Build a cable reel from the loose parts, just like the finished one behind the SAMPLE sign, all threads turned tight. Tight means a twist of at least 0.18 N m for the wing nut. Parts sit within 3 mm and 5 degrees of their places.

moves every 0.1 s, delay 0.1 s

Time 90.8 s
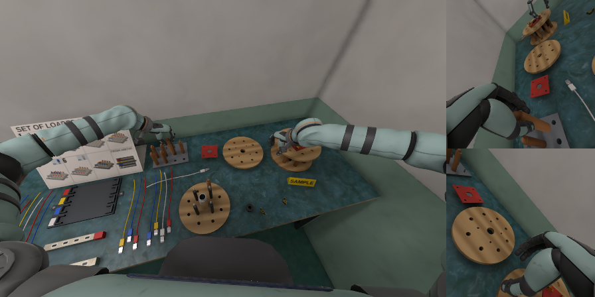C550 R557619355500600500471500596042t513512605i520566605m506567606e617550287 L441615360499600501419500441011t513473605i520450605m505449606e384559287 E503549

L531495461499533499500
L531498460499534499500
L531498460500535500500
L532498459500535500500
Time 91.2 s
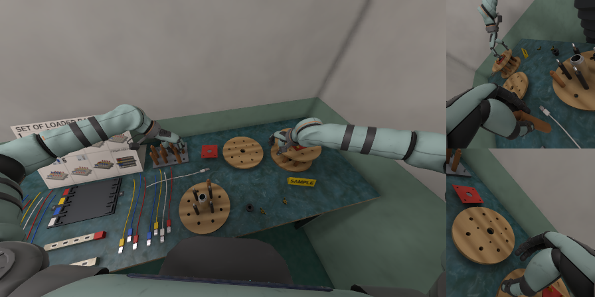C550 R557619355500600500471500596042t513512605i520566605m506567606e617550287 L454614344499600501401500487011t513473605i520450606m505449606e384560288 E503549

L532499459499534500500
L531503461499533500500
L525515468499527499500
L519527476499520499500
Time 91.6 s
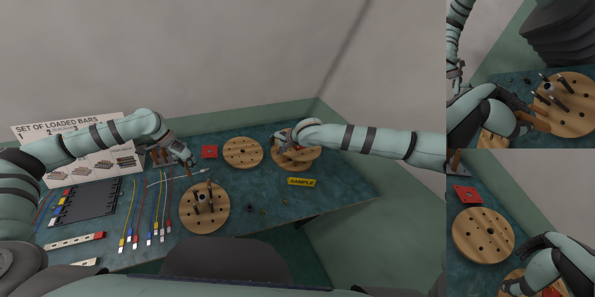C550 R557619355500600500471500596042t513512605i520566605m506567606e617550287 L467615328499600501406499535011t513473605i520450606m505449606e389563293 E503549

L510538487499511500500t500492498i499503499m500505498
L503543495
L500534498500501500500
L499521499t501490497i499504499m500506498
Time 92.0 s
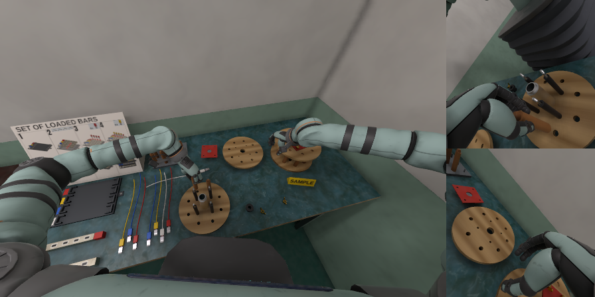C550 R557619355500600500471500596042t513512605i520566605m506567606e617550287 L471632323500600499412500548011t513473605i520450606m505449606e395574294 E503549

L500509499
hold
hold
Lt500490497
L499499499
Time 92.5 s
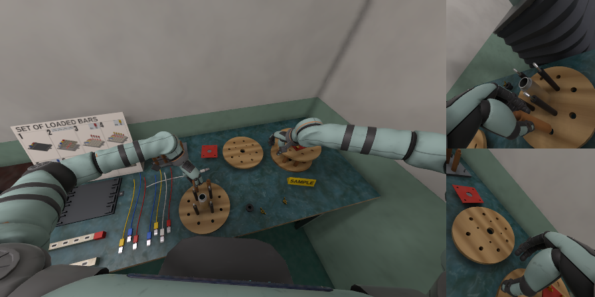C550 R557619355500600500471500596042t513512605i520566605m506567606e617550287 L471636323500600500413500548011t513473605i520450606m506448606e396577293 E503549

L499501500501500499500
L500503501
L500505500500500499500
L500506499
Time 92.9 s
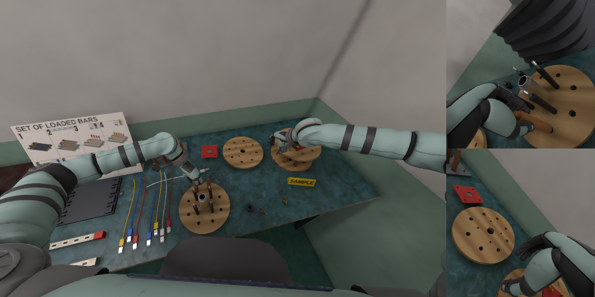C550 R557619355500600500471500596042t513512605i520566605m506567606e617550287 L471637323501600501413500548011t513473605i520450606m506448606e397578293 E503549

L500507499
L500506499
L500503499
hold
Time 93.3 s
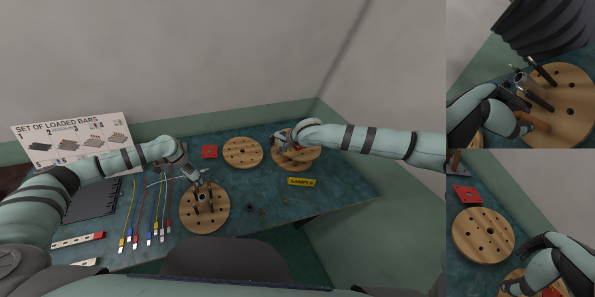C550 R557619355500600500471500596042t513512605i520566605m506567606e617550287 L471641323501600500413501548011t513473605i520450606m506448606e397580292 E503549

hold
Lt500495499i500502499m500503499
Lt500499500i500501500m500501500
L500500499t500501500i500499500m500499500
Lt500501500i500498500m500498500
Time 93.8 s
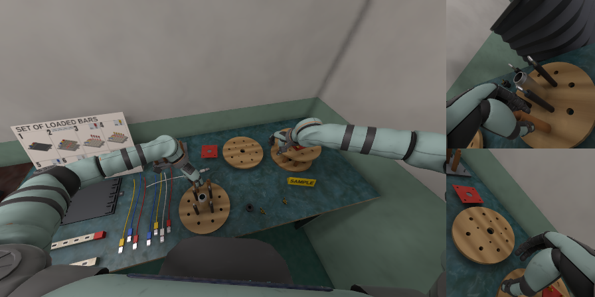C550 R557619355500600500471500596042t513512605i520566605m506567606e617550287 L471641324501600500413501548012t513474605i520450606m506448606e397580292 E503549

Lt500502500i500497500m500497500
Lt500503500i500497500m500497500
Lt500507499i500492499m500493499
Lt500505499m500495499
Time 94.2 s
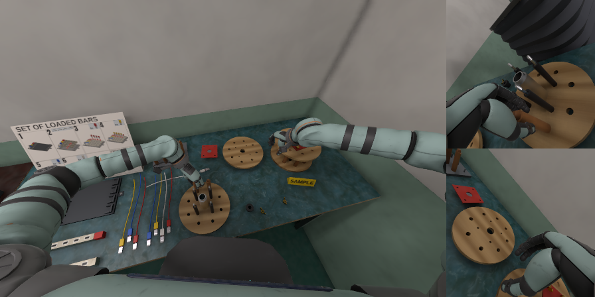C550 R557619355500600500471500596042t513512605i520566605m506567606e617550287 L471641323501600500413501548018t513476605i520447606m506445606e397580292 E503549

hold
Li500498500
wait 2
L499498499
L499497499
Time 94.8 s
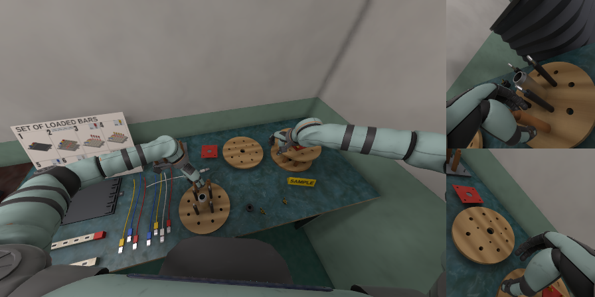C550 R557619355500600500471500596042t513512605i520566605m506567606e617550287 L471641323501600500413501548027t513480604i520440605m506441605e397580292 E503549

L500492499
L500485499
L500472499
L500456500500499500500
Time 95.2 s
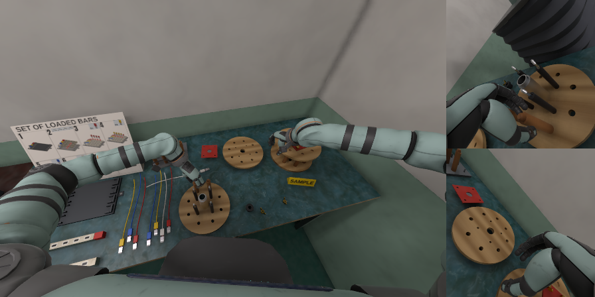C550 R557619355500600500471500596042t513512605i520566605m506567606e617550287 L471636323501600500412501548027t513480604i520441605m506441605e397578292 E503549

L494450504500495500500
L486455511500488500500
L476470520500481500500
L467488527499474500500
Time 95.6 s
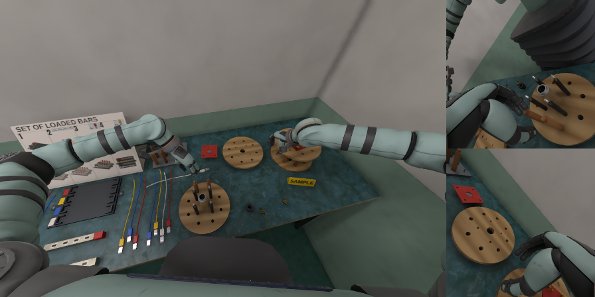C550 R557619355500600500471500596042t513512605i520566605m506567606e616550287 L467617327501600501407500537027t513480604i520441605m506441605e391567293 E503549

L461500532499469500500e483490484
L460505534500467500500e485492484
L460506535501466500500e488495486
L460506535501467500500e491496489
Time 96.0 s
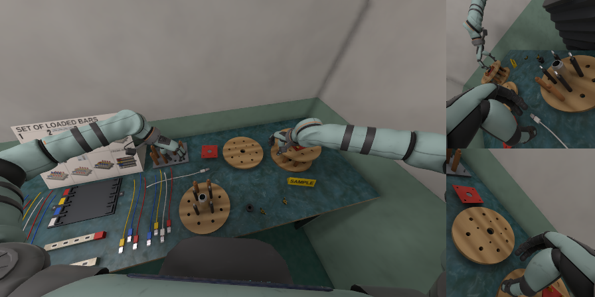C550 R557619355500600500471500596042t513512605i520566605m506567606e617550287 L450618342501600500400501490027t513480604i520441605m506441605e384562286 E503549

L459506535500467500500
L460507534500466501500
L464509531501469501500
L470511526501475501500
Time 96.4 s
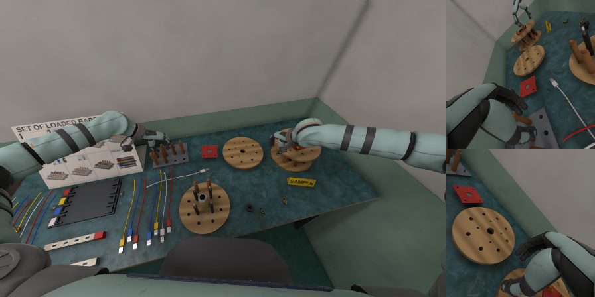C550 R557619355500600500471500596042t513512605i520566605m506567606e617550287 L433621357500600500418500443027t513480604i520441605m506441605e381561283 E503549

L480514517501483501500
L491515507
L498512501
L501505499500500500500
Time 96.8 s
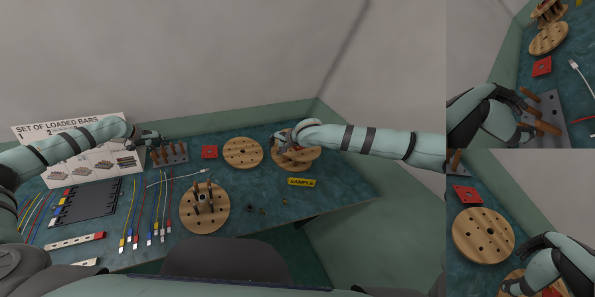C550 R557619355500600500471500596042t513512605i520566605m506567606e617550287 L425628364500600500431500428027t513480604i520441605m506441605e381563283 E503549

hold
hold
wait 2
L501506499
L502513499
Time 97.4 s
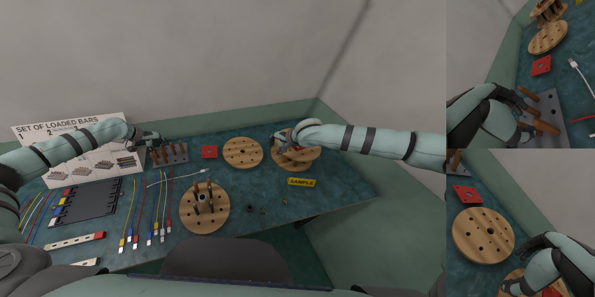C550 R557619355500600500471500596042t513512605i520566605m506567606e617550287 L425628364500600500431500428027t513480604i520441605m506441605e382564283 E503549

L501518499
L501521499
L500519498
L500514498
